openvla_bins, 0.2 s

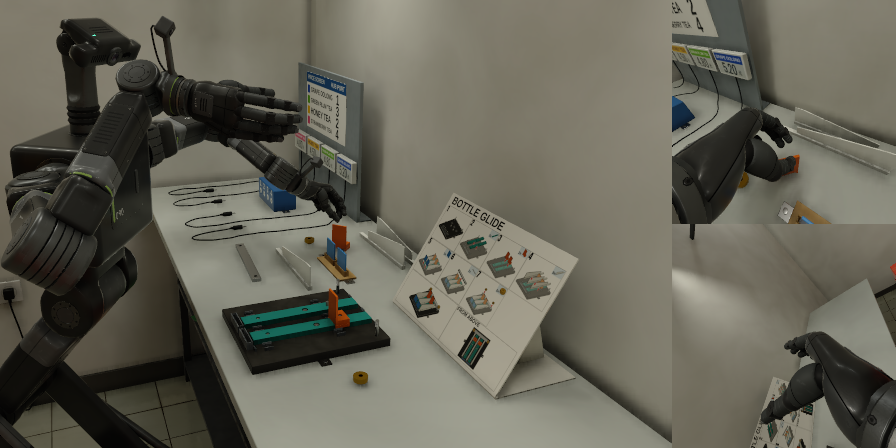R -88 -194 1017, 89 -3 45, 42 40 -81, 96, tips 15 -12 123, 21 106 124, 4 106 125, -13 107 122, -28 104 102. L 7 -25 1830, 55 82 16, -34 40 -85, 20, tips 15 -29 124, 24 -64 126, 6 -65 126, -10 -40 66, -22 -39 59. Base. Camera 721, 2 -94 -35

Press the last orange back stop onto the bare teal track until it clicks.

128 128 128 128 128 128 255 128 128 128 128 128 128 128 128 128 128 128 128 128 128 128 128 129 129 128 128 128 53 128 128 128 128 128 128 128 128 128 128 128 128 128 128 128 128 128 128
